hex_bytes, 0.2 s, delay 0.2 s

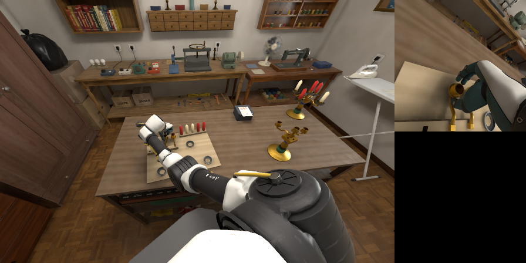R -209 641 573, 2 100 -6, 8 5 100, 39, tips 15 20 125, 24 74 126, 6 74 126, -10 40 66, -21 39 60. Base. Head -37 46. Camera 696, 0 72 69, 100 0 0

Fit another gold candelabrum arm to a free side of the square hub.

800800800800800800D2D81C8C38007E779380D7DA77F80D800800800800800800800800800800800
